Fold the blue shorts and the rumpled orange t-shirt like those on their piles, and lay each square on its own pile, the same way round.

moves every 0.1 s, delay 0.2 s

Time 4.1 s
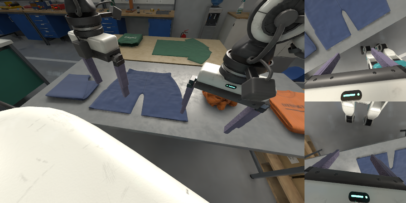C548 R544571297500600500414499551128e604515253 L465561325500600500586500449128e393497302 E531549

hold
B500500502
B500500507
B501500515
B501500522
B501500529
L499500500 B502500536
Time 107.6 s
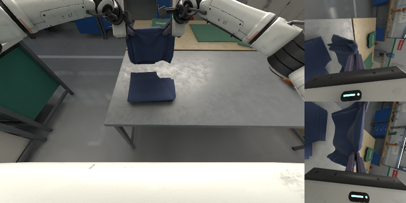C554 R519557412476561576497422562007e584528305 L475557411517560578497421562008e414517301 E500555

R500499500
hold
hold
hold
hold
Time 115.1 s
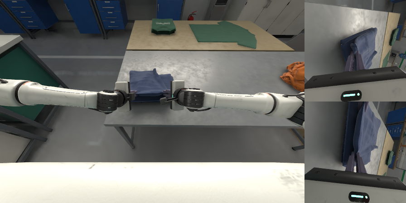C554 R521613350476569568497430571007e609556288 L478613348518569570497429571008e395542291 E500555

L500500497
R500500499
hold
hold
R500499500500500500514 L500500500500501500514
R500499500501501499522 L501500500500501500521
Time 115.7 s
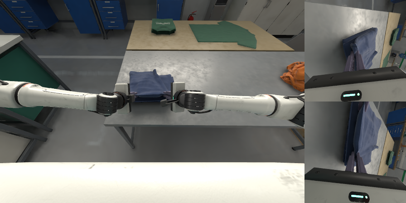C554 R521614349476569568497430571007e610557287 L478614347518569570497429571008e395543290 E500555

hold
R500499499500500500500 L500499500500500500509
R500499498 L500499499
R500499497499500500500 L500499497
R500499491498500500500 L500499491498500500500
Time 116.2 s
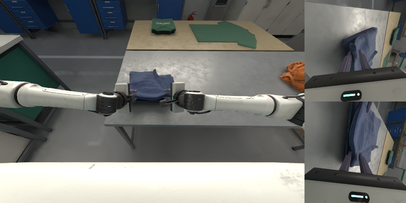C554 R521613348477569568497429571029e610557287 L478614347518569570498429571029e395543290 E500555

R500499486498500500500 L500499485
R501499483497500500500 L501498482498500500500
R501499481497500500500 L501499482497500500500
R501498481497500500500 L501498482496500500500
R501497482496500499503 L500497482496499500503
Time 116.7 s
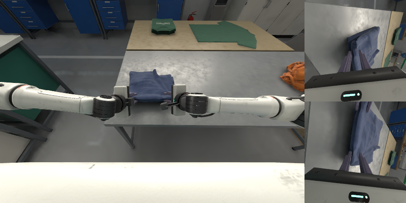C554 R521613343477571566497432573029e611557287 L478613341518571568498431573029e394543290 E500555

R501495485496500499500 L500495484496500500500e498493500
R500494487496500500507 L501494487496500500507e499492501
R500491489495500500500 L501491489495500500500e500490501
R500487491495500500503 L501487491495500500503
R500485493494500500500 L500485493494500500500
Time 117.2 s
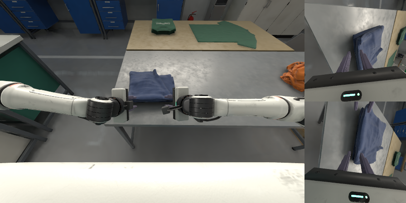C554 R522610333477576560497438578036e612556286 L479610331519576562497438578036e393541289 E500555

R500484495495500500500 L500484495495500500500
R500490497497500499500 L501490497497500500500
R500497499
hold
L500500500
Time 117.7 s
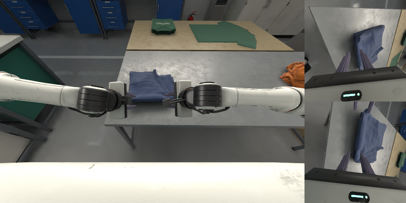C554 R522604330477581554496444583039e612551288 L479604328519581556497444583039e392535289 E500555

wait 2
R497498508 L495498500497502501503
R494496516501500501494e495495506 L489495500494504502508
R489495524503500501500 L484491500491505502500
R487495529503500500490 L481488499488507503514
R486494532503500500500 L480487498486508504500
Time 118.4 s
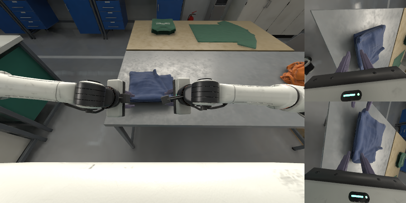C554 R521603333477581554496444583039e610550290 L477603328519583553499446584039e390532287 E500555

R486495532503500501487 L481487498486508504505
R487497532504500501500 L482488498487508504500
R488497531504500500495 L482488498487508504505e499488497
R489498530504500500500 L482489498486508503500e502490500
R489499530504500501496 L483489497486508504506
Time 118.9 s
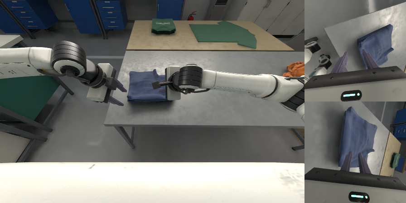C554 R514600349477578558497439579025e602549296 L467596328519594529514468594058e384524281 E500555

R489499529503500501500 L485490497487508504500
R489499529503500500500 L486489498488508504504
R489500530503500500500 L485489498492508503500
R489502532 L485489498497508503504
R489504534 L485489498500508503500
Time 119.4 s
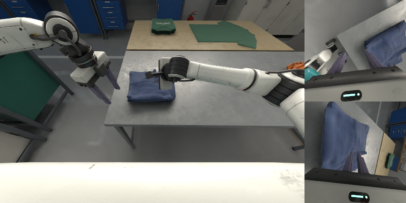C554 R507600366476574563497435576016e593549300 L458590326515599502530493595073e386520283 E500555

R489506534 L486489498501508503505
R490508534 L487490499501508502500
R490510533 L487490499501508502505
R490513532 L485489498502509503500
R491515531500500500497 L485488498502510503508
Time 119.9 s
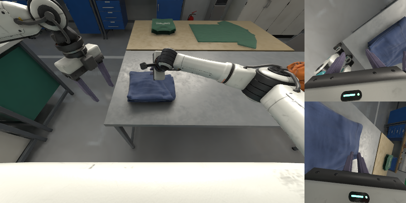C554 R500603386477573564497433574016e581550304 L449583325509599496546499589082e385519280 E500555

R495518525 L484486498502512504500
R499520517 L484485497502514504504
R503518510 L488487497502512503500
R504513504 L492492498501508503500
R503507501 L496496499501504502500
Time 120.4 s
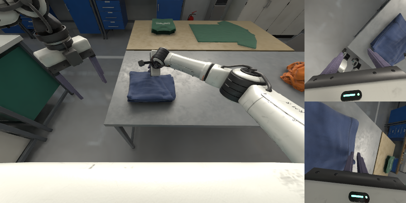C554 R497610400477573564497434575013e566552306 L441577324503600498562499578099e382517276 E500555

hold
R500500500 L500500501500500500500
hold
hold
R503501500
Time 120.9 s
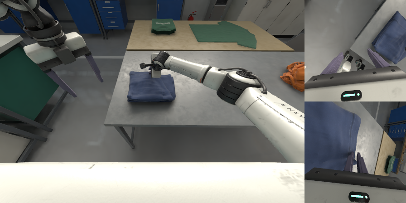C554 R498615402477573564497433574013e565554305 L438574323500600500570500571099e381516275 E500555

R506501499
R511502499
R515503500
R515503500
R515504500500500500500
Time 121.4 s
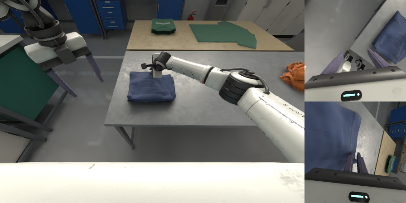C554 R501615402477573564497433574013e568554305 L438574324500600500570500571099e381516275 E500555

R515504500
R516504500500500500500
R516503499 L500500500
R516500498
R515497497
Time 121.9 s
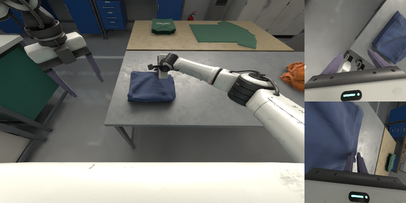C554 R508616402476572565497433574013e575555304 L438574324500600500570500571099e381516276 E500555

R513494496
R510492495
R509491494
R507490493
R506489493
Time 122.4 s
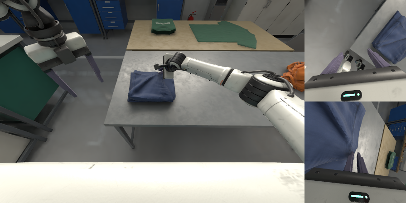C554 R515615400476572565497433574013e583554302 L438574323500600500570500571099e381516275 E500555

R506489492
R504488492
R504488492e510490499
R503489492e509491499 Le500496499
R503492493
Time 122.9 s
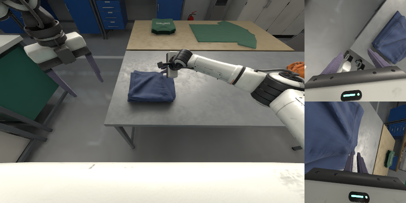C554 R519608396476572565497433574013e590551301 L438574323500600500570500571099e381516275 E500555

R502494495
R501497498
hold
hold
R493500501500499501500
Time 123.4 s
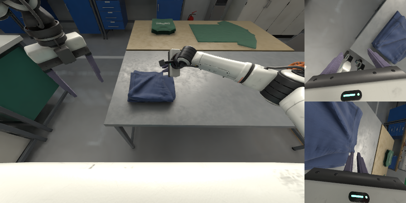C554 R521604392476572565497433574013e594549300 L438574324500600500570500571099e381515275 E500555

R486500501500498502500
R478500502500497504500
R474501504500496505500
R471501504500495505500
R471501505500495505500
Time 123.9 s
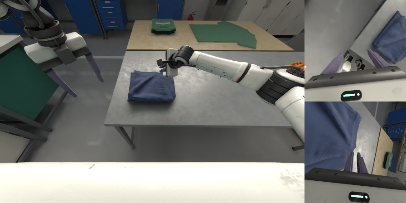C554 R516604393473572564497433574013e591549301 L438574323500600500570500571099e381515275 E500555

R471501505500494506500
R471502505500494506500
R473504506500497504500
R474506507
R475508507500500500500
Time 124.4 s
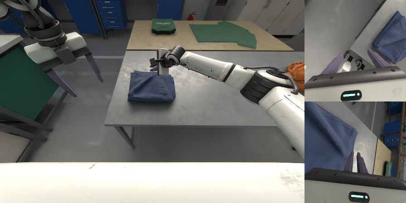C554 R500604395460569560497433574013e581552304 L438574323500600500570500571099e381515275 E500555

R477510507
R482516506
R488521505
R494519503
R498514501
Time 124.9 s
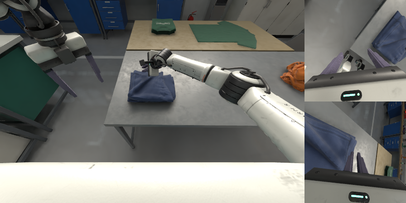C554 R486610399457568559497433574013e566554305 L438574323500600500570500571099e381515275 E500555

R500507501
R500506500
hold
hold
hold
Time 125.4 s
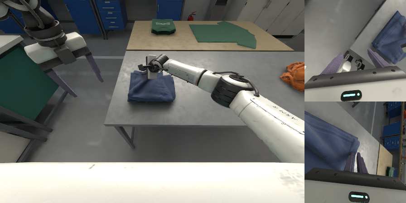C554 R484616401457567560497433574013e562557305 L438574324500600500570500571099e381515276 E500555

hold
R498506500
R496506500
R493507499
R489507499
R487508498
R487508497498499500500
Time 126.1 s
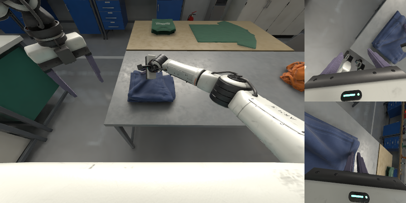C554 R483616401457567560497432574012e560556305 L438574324500600500570500571099e381515275 E500555

R487509497
R486509497
R488509497
R490510497
hold
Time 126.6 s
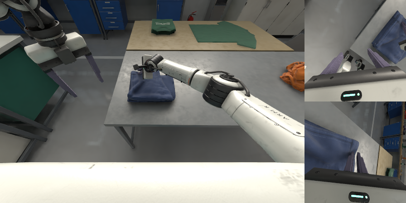C554 R478616401457568560497432574012e554556304 L438574324500600500570500571099e381515276 E500555

hold
hold
hold
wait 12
R497501495
R499490492497499501513
